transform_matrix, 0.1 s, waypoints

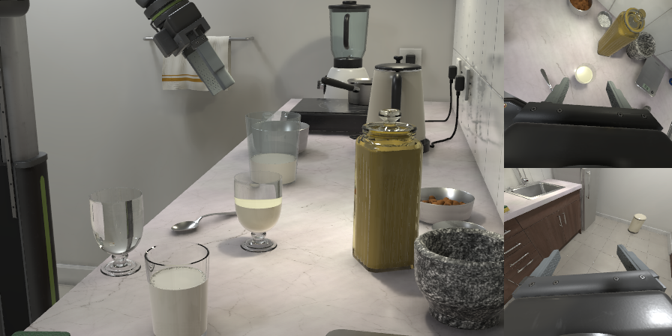R 616 -246 200, 81 44 -38, 51 -85 11, 110. L 351 687 261, -7 55 -83, 86 46 23, 72. Camera 1315 961 382, -94 -22 -25, -22 97 -1
right matrix: 0.273 0.512 0.814 0.616 0.284 -0.852 0.441 -0.246 0.919 0.111 -0.378 0.200; gripper: 0.110
left matrix: -0.505 0.860 -0.069 0.351 0.701 0.455 0.549 0.687 0.503 0.229 -0.833 0.261; gripper: 0.072

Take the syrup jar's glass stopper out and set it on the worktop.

right matrix: 0.272 0.512 0.815 0.616 0.283 -0.852 0.441 -0.246 0.920 0.110 -0.376 0.200
left matrix: -0.078 0.991 0.105 0.363 0.682 -0.024 0.731 0.817 0.727 0.128 -0.674 0.255; gripper: 0.061
